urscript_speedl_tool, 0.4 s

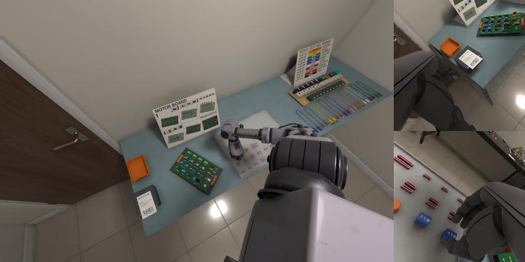R 249 878 336, -1 100 0, 44 0 -90, 27, tips 15 26 124, 22 68 125, 5 68 125, -11 40 66, -27 38 59. L -290 567 -236, 18 97 -17, 14 -20 -97, 96, tips 15 12 123, 26 -105 124, 5 -106 125, -16 -106 122, -40 -102 103. Base. Head -64 60. Camera 936, 0 87 50, 100 0 0

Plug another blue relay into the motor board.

speedl(in_tool([-0.001, -0.001, 0.023, -0.01, -0.01, -0.02]), a=5) # right
rq_move(182) # right
set_thumb([0.000, 0.000, 0.000]) # right
set_index([0.000, 0.000, 0.000]) # right
set_middle([0.000, 0.000, 0.000]) # right
set_ring([0.000, 0.000, 0.000]) # right
set_little([0.000, 0.000, 0.000]) # right
speedl(in_tool([0.000, 0.000, 0.000, 0.00, 0.00, 0.00]), a=5) # left
rq_move(0) # left
set_thumb([0.000, 0.000, 0.000]) # left
set_index([0.000, 0.000, 0.000]) # left
set_middle([0.000, 0.000, 0.000]) # left
set_ring([0.000, 0.000, 0.000]) # left
set_little([0.000, 0.000, 0.000]) # left
set_base([0.000, 0.000, 0.000])
set_head([0.00, 0.00])
